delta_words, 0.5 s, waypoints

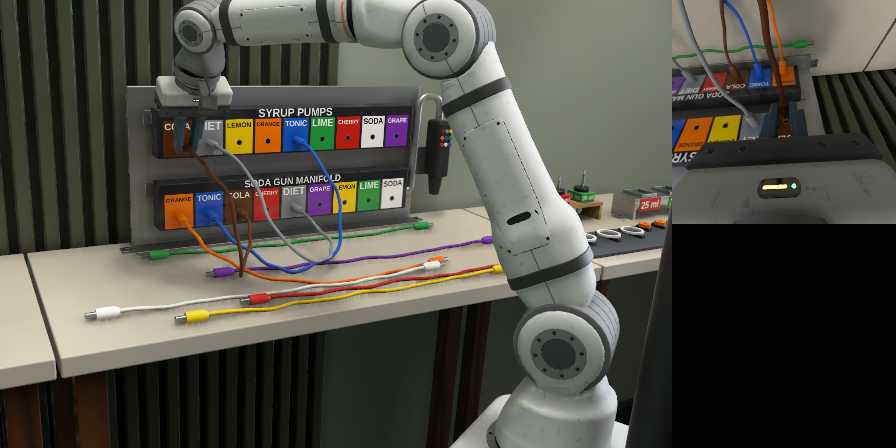R -240 216 1166, -22 87 43, -89 0 -46, 14. Base. Camera 421, 1 28 96, 100 -5 0

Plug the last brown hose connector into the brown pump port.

R left 11 down 3 away 21 ccw 1 close 14
